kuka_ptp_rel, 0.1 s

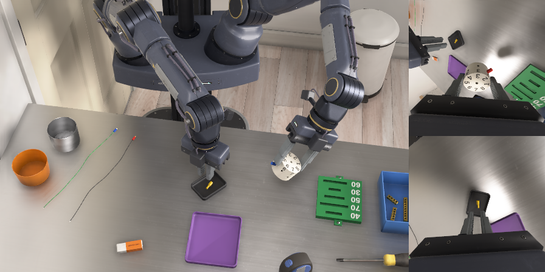R joints -30 68 -4 39 -15 82 65, 601 64 73, 0 0 -100, 55 84 0, 15. L joints 25 38 22 66 -2 64 0, 615 269 130, 25 -48 -84, -13 84 -52, 60. Torso joints 468. Camera 1478 80 1284, -63 -1 -77, 0 100 -2

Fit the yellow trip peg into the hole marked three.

R: PTP_REL {A1 -0.06, A2 0.18, A3 -0.01, A4 0.19, A5 0.01, A6 -0.34, A7 0.15}
L: PTP_REL {A1 0.44, A2 0.65, A3 0.49, A4 -0.78, A5 0.45, A6 0.48, A7 -1.49}
L: GRIP(49.6)
